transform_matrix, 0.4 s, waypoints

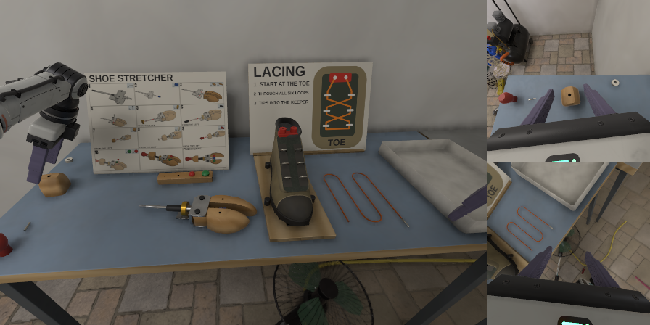R 387 -352 145, 33 -11 -94, -78 -59 -20, 84. L 578 572 78, -17 54 -83, 96 29 0, 76. Base. Head 4 36. Camera 157 7 426, 81 6 -58, 8 -100 0
right matrix: 0.533 -0.781 0.326 0.387 -0.800 -0.590 -0.108 -0.352 0.276 -0.203 -0.939 0.145; gripper: 0.084
left matrix: -0.240 0.956 -0.166 0.578 0.791 0.292 0.538 0.572 0.563 -0.003 -0.826 0.078; gripper: 0.076
base: 0.000 0.000 0.000
head: 0.076 0.620

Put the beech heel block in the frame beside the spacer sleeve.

right matrix: 0.533 -0.781 0.325 0.387 -0.800 -0.590 -0.107 -0.352 0.276 -0.203 -0.939 0.145
left matrix: -0.247 0.954 -0.169 0.579 0.789 0.299 0.537 0.569 0.563 -0.001 -0.827 0.018
